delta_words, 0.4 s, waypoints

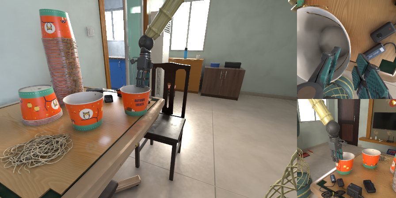R -32 200 778, -8 98 -18, 42 20 88, 37. Camera 1101, 1 35 94, 100 -1 0

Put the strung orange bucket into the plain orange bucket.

R left 1 down 2 away 1 tipaway 0 close 31
